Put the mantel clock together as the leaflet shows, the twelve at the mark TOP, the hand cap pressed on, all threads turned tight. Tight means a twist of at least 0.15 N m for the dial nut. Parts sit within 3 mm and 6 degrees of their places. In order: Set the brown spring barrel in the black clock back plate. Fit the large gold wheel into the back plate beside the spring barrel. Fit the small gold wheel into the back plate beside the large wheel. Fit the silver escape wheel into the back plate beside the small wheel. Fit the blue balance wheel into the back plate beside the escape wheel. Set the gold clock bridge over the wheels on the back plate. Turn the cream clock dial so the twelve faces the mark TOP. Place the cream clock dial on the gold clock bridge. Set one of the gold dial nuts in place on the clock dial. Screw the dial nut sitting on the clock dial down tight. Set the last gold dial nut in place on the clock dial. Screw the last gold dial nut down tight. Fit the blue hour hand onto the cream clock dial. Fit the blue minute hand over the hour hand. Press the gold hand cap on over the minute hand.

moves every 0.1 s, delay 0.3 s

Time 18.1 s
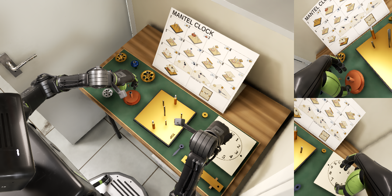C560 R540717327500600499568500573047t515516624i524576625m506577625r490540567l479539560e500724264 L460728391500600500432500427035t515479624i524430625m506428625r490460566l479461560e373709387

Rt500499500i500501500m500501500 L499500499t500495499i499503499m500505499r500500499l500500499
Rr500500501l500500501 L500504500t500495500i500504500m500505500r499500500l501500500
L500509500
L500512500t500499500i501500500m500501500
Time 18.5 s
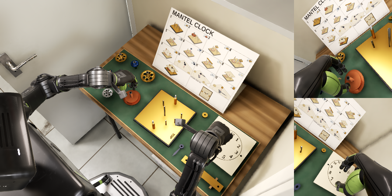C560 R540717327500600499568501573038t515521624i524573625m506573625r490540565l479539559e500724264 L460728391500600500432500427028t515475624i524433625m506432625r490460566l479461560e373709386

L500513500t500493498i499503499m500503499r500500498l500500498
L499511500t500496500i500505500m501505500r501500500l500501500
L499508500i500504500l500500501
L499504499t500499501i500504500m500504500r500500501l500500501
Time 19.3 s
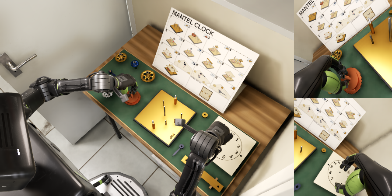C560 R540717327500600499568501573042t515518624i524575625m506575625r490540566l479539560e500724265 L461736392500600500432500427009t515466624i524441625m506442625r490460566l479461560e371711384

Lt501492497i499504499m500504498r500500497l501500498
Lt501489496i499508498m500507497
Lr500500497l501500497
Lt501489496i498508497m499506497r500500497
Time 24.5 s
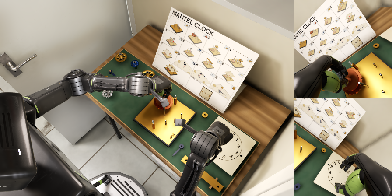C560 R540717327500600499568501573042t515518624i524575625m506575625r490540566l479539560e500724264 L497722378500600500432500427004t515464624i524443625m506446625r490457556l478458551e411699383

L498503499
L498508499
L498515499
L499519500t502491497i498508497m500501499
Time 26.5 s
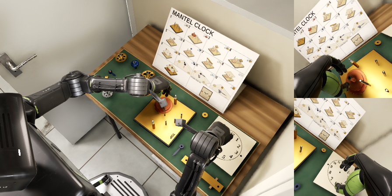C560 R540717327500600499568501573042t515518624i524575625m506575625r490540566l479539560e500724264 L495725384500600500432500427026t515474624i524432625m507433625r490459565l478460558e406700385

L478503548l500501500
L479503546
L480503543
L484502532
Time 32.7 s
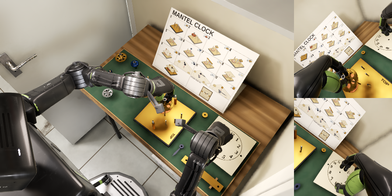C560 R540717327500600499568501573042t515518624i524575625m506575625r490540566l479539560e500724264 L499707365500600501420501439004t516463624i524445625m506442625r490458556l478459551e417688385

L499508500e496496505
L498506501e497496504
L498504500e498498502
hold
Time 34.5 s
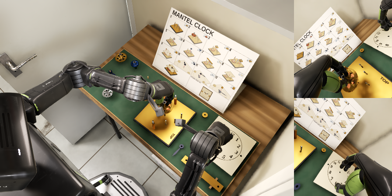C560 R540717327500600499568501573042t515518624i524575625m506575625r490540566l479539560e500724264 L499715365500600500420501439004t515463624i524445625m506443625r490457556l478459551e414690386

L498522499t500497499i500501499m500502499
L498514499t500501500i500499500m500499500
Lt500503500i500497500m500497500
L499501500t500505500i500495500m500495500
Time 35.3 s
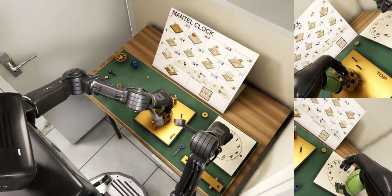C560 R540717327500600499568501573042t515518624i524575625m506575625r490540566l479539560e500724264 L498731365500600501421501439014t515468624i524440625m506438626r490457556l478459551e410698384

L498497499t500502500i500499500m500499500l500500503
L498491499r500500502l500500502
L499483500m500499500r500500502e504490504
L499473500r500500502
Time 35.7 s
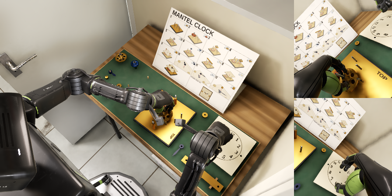C560 R540717327500600499568501573042t515518624i524575625m506575625r490540566l479539560e500724264 L498731365500600501421501439023t515472624i523434625m506434626r490459562l478460556e410698384

L498467501r500500502l501500501
L493472508
L487481518500499500500
L479492531500498500500
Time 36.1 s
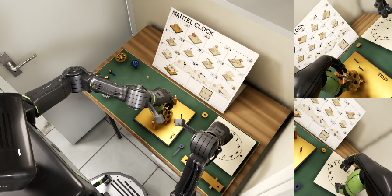C560 R540717327500600499568501573042t515518624i524575625m506575625r490540566l479539560e500724264 L498723365501600501421501439025t515473624i524433625m506433626r490459564l478460558e412693386

L473501540500498500500
L471506544500498500500e461498516
L471506545500497500500
L471505543500497500500
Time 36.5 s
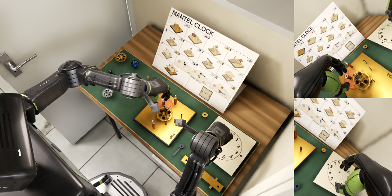C560 R540717327500600499568501573042t515518624i524575625m506575625r490540566l479539560e500724264 L492717375500600501422501438025t515473624i524433625m506433626r490459566l479460559e403691392

L471505542500497500500
L471505543500497500500
L471506544500497500500
L472506543500498500500
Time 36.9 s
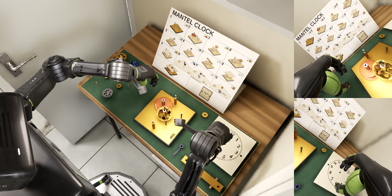C560 R540717327500600499568501573042t515518624i524575625m506575625r490540566l479539560e500724264 L480719394500600501424501435025t515473624i524433625m506433626r490459566l479460559e386690397

L472505543500498500500e471492503
L472505543500497500500e474491502
L471505543500497500500
L472506542500497500500
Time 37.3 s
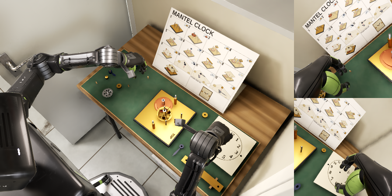C560 R540717327500600499568501573042t515518624i524575625m506575625r490540566l479539560e500724264 L468722413500600500427500432025t515473624i524433625m506433626r490459566l479460559e372688398

L472505542501497500500
L472505542501497500500
L474505538
L481503529500498500500
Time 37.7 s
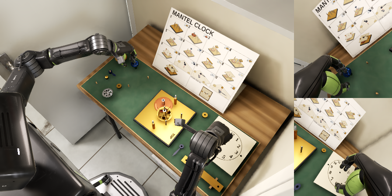C560 R539717327500600499568501573042t515518624i524575625m506575625r490540566l479539560e500724264 L456725433500600500430500429025t515473624i524433625m506433626r490459566l479460559e363685398

L488501518
L495499507
hold
hold
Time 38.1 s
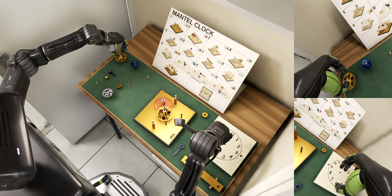C560 R539717327500600499568501573042t515518624i524575625m506575625r490540566l479539560e500724264 L446727448500600500432500427025t515473624i524433625m506433626r490459566l479460559e360684398

hold
hold
hold
hold
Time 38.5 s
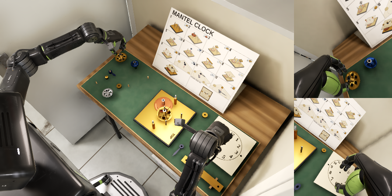C560 R539717327500600499568501573042t515518624i524575625m506575625r490540566l479539560e500724264 L446728449500600500432500427025t515473624i524433625m506433626r490459566l479460559e360684398

L502498498
hold
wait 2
L499504499t500498500i500501500m500502500
L499509499t500493499i499503500m500504499r500500499l500500499
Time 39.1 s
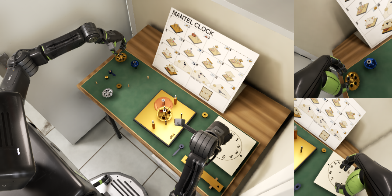C560 R539717327500600499568501573042t515518624i524575625m506575625r490540566l479539560e500724264 L446727449500600500432500427025t515473624i524433625m506433626r490459566l479460559e360684398

L500513499t500498499i500501500m500502499r500501500l500501500
L500512499t500494499i500503500m500503499r500500499l500500499
L499511499t500498500i500504500m500504500r500500501l500500501
L500508499t500499501i500505500
Lt500499501i500505500m500504501
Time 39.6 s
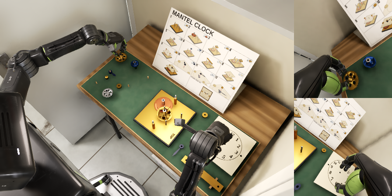C560 R539717327500600499568501573042t515518624i524575625m506575625r490540566l479539560e500724264 L446732449500600500432500427019t515469624i524435625m506436625r490460565l479461559e360686397

L500500498t500497500i500505500m500504500
Lt500496500i500505500m500505500
Lt500496500i500505500m500505500
Lt500498499i500501499m500501499
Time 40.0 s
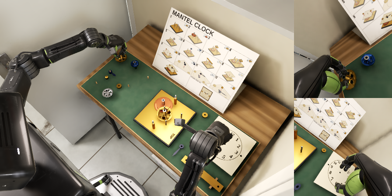C560 R539717327500600499568501573042t515518624i524575625m506575625r490540566l479539560e500724264 L446735449500600500432500427011t515467624i524441625m506441625r490460566l479461560e360687397

Lt501493497i499502498m500502498r500500499l500500499
Lt501489496i499504498m500503497r500500497l501500497
Lt501489497m500504498
Lm500505498r500500497l501499497
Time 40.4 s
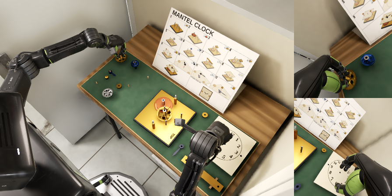C560 R539717327500600499568501573042t515518624i524575625m506575625r490540566l479539560e500724264 L446735449500600501432501427008t515466625i524443625m506443625r490460566l479461560e360687397

L500495499t500491497i498505498r500500497
L500492499i498506498r500500497l500500498
L500484498r500500497l500500498
L500478498e499490503
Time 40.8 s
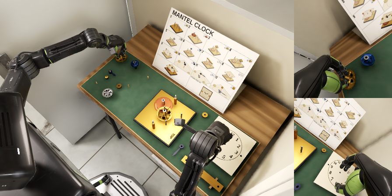C560 R539717327500600499568501573042t515518624i524575625m506575625r490540566l479539560e500724264 L446735449500600500432500427005t516463624i524443625m506443625r490460562l479460556e360687397

L500478499r500499497l500499498
L499485499
L500492498
Lr499499498l500499498
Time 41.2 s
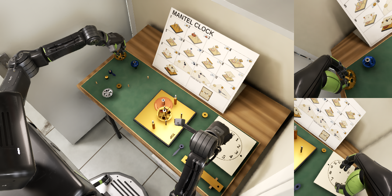C560 R539717327500600499568501573042t515518624i524575625m506575625r490540566l479539560e500724264 L446729449500600501432501427005t516464624i523443625m506443625r490460559l479460554e360684398

hold
hold
L508492484500507500500
L517485469500514500500
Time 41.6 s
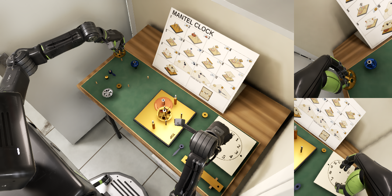C560 R539717327500600499568501573042t515518624i524575625m506575625r490540566l479539560e500724264 L446726449500600500432500427005t516464624i523443625m506443625r490458556l478458551e360683398

L523484460500519500500
L525486456500521500500
L525488454500521500500
L525489455500521500500
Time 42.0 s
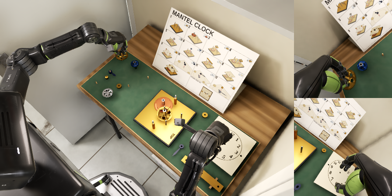C560 R539717327500600499568501573042t515518624i524575625m506575625r490540566l479539560e500724264 L452722438500600501420501440005t516464624i523443625m506443625r490458556l478458551e360683399

L525490455499522500500
L524489455499522500500e518498503
L525488455500521500500
L525488455500521499500
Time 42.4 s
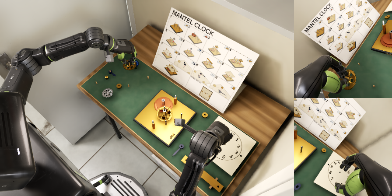C560 R539717327500600499568501573042t515518624i524575625m506575625r490540566l479539560e500724264 L463718419500600501405500468005t516464624i523443625m506444625r490458556l478458551e366684399

L525489455499521500500
L525489455499521500500
L525489455500521500500
L524490455500522500500
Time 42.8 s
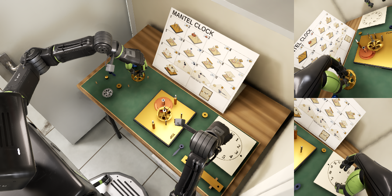C560 R540717327500600499568501573042t515518624i524575625m506575625r490540566l479539560e500724264 L474714400500600500400500500005t516464624i523443625m506444625r490458556l478458551e376683400

L524489455500522499500
L524490456499521500500t498491497i499505498r500499500
L524491455499521500500
L524495456500521500500
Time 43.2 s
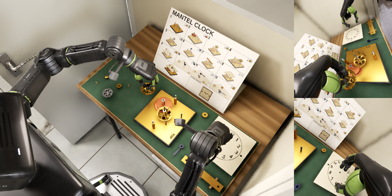C560 R540717327500600499568501573042t515518624i524575625m506575625r490540566l479539560e500724264 L484710381501600501405500531005t516464624i523443625m506444625r490458556l478458551e391683398

L522507460500519499500e533501487
L518518467500516499500
L512522476500511500500
L506519486500506500500
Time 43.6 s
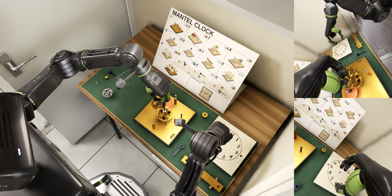C560 R540717327500600499568501573042t515518624i524575625m506575625r490540566l479539560e500724264 L495709362501600500419500559005t515464624i524444625m506443625r490457556l478458551e407683393

L501511494500503499500
L499503498
hold
hold
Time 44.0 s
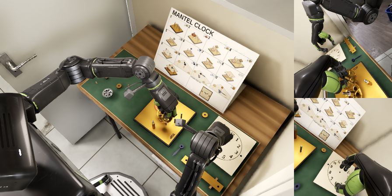C560 R540717327500600499568501573042t515518624i524575625m506575625r490540566l479539560e500724264 L499717355500600500427500568005t515463624i524444625m506443625r490457556l478458551e412687389

Lt500492498
hold
L498499500
L497499501
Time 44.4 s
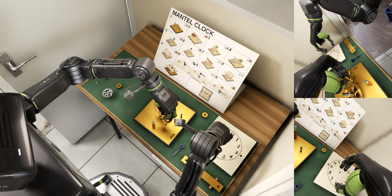C560 R540717327500600499568501573042t515518624i524575625m506575625r490540566l479539560e500724264 L499717355501600500427501568005t515464624i524444625m506443625r490457556l478458551e412687389

hold
hold
hold
L499502499
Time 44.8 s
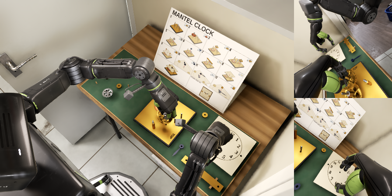C560 R540717327500600499568501573042t515518624i524575625m506575625r490540566l479539560e500724264 L499717355501600500427501568005t515464624i524444625m506443625r490457556l478458551e411687390

L499506498t501491497
L499508498
L499507499
L499504499
hold
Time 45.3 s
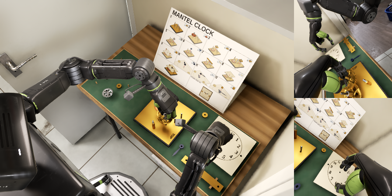C560 R540717327500600499568501573042t515518624i524575625m506575625r490540566l479539560e500724264 L499719355501600500426501568005t515464624i524444625m506443625r490457556l478458551e411688389

hold
hold
L498503500
L498509500
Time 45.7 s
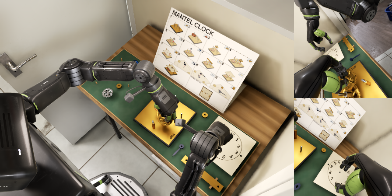C560 R540717327500600499568501573042t515518624i524575625m506575625r490540566l479539560e500724264 L499721355501600500426501568005t515464624i524443625m506443625r490457556l478458551e411689389

L499516501
L499519501t500493498i499504499m499504499
L499517500t500498500i500501500m500501500
L499510499t500501500i500499500m500499500
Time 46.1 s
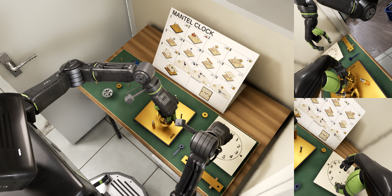C560 R540717327500600499568501573042t515518624i524575625m506575625r490540566l479539560e500724264 L499725355501600500427501568005t515464624i524443625m506443625r490457556l478458551e410691388

Lt500503500i500497500m501497500
Lt500505500i500495500m500495500
L498499500t500507500i500493500m500492500r500500503l500502504
Lt500505500m500494500r500501504l500501503
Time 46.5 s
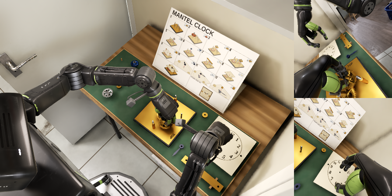C560 R540717327500600499568501573042t515518624i524575625m506575625r490540566l479539560e500724264 L499731355501600500426501568009t515466624i524442625m506442625r490457556l478458551e410693387

Lm500497500r500502507l501502506
Lr500501504l501500503
L499497500t500502500i500498500m500498500r500499503l500500503
L499490500r500500502l500500502
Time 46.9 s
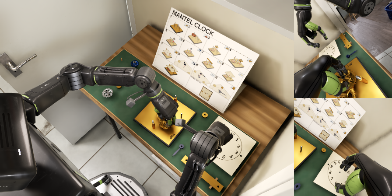C560 R540717327500600499568501573042t515518624i524575625m506575625r490540566l479539560e500724264 L499731355501600500426501568022t515472624i524435625m506435625r490459561l478460555e410693387

L497483501500499500500r500500502l500501503
L485484507500492500500l500500501
L472488515500484500500r500501501l501500501
L462495523500478499500r500501501
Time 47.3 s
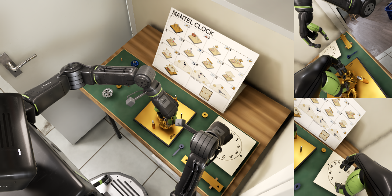C560 R540717327500600499568501573042t515518624i524575625m506575625r490540566l479539560e500724264 L499727355501600500426501567025t515473624i524433625m507433625r490459564l478461559e410692388

L457499526499475499500
L455501526499474500500
L455502526500473501500e447496508
L456502526500473501500
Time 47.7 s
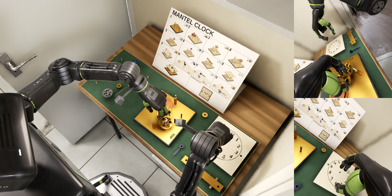C560 R540717327500600499568501573042t515518624i524575625m506575625r490540566l479539560e500724264 L484725364502600500410502543026t515473624i524433625m507433625r490460566l479461560e391693395

L456502526500474501500
L456502526500474500500
L456501526500473500500
L456501526500473501500
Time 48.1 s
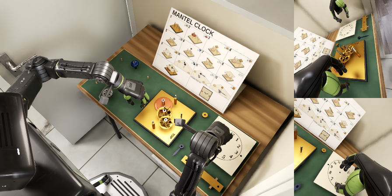C560 R540717327500600499568501573042t515518624i524575625m506575625r490540566l479539560e500724264 L465726376501600500400501504026t515473624i524433625m507433625r490460566l479461560e368691397

L456502526500474501500
L458502525500475500500
L461501523500476500500
L471500516500482501500
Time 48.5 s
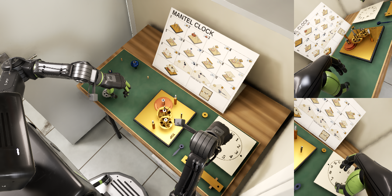C560 R539717327500600499568501573042t515518624i524575625m506575625r490540566l479539560e500724264 L446727388501600501406501465026t515473624i524433625m507433625r490460566l479461560e348686394

L482500510500489501500
L491500505500495501500
hold
hold
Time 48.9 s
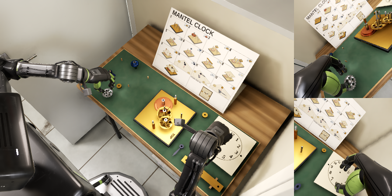C560 R539717327500600499568501573042t515518624i524575625m506575625r490540566l479539560e500724264 L433727396501600501419501441026t515473624i524433625m507433625r490460566l479461560e337680390

L500499499501500500500
hold
L500499498
L500500498t500497500i500503500m500503500
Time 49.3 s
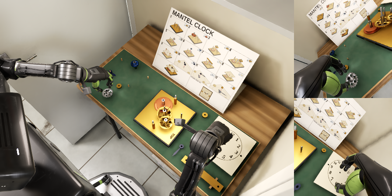C560 R540717327500600499568501573042t515518624i524575625m506575625r490540566l479539560e500724264 L433728396501600501420501440026t515473624i524433625m507433625r490460566l479461560e336680390

L500504498i500502499m500502499
L500509498i500503500m500503500
L500512499t500497500m500502500
L500513498t500497500i500503500m500504500
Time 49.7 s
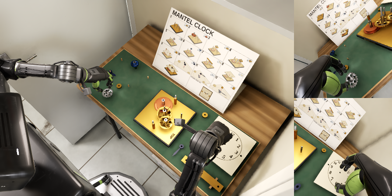C560 R539717327500600499568501573042t515518624i524575625m506575625r490540566l479539560e500724264 L433728396500600501420501440021t515471624i524435625m506435625r490460566l479461560e336680390

L500511499t500497500i500505500m500505500
L500508499t500496500
L500504499i500504500m500504500
Lt500496500i500505500m500505500
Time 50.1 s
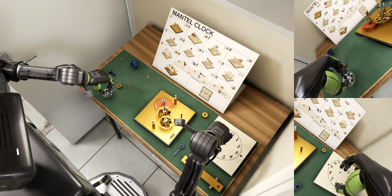C560 R539717327500600499568501573042t515518624i524575625m506575625r490540566l479539560e500724264 L433734396500600501420501440014t515468624i524439625m506439625r490460566l479461560e336683389

Lt500496500i500505500m500505500
Lt500499500i499500500m500500499
Lt500495498i499501499m500501499r500500499l500500499
Lt501490496i499503498m499503498r500500497l500500497
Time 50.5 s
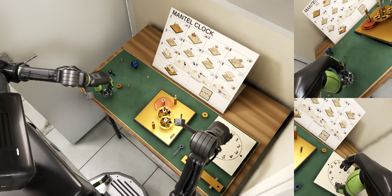C560 R539717327500600499568501573042t515518624i524575625m506575625r490540566l479539560e500724264 L433735396501600501420501440007t515465625i524443626m507443626r490460566l479461560e336683389

Lt501490496i499505498m499505498
Lt500491497i499506498m500505498r500500497l501500497
Lm500505498r500500497
Ll501499498
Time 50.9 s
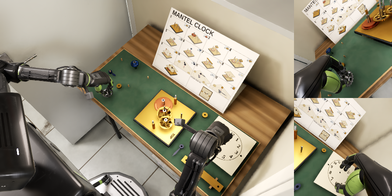C560 R539717327500600499568501573042t515518624i524575625m506575625r490540566l479539560e500724264 L433735396500600501420501440005t516463623i524443625m506443625r490460563l479461557e336683389

L501498498r500500497l500500498
hold
Lr500499497l500500498
hold
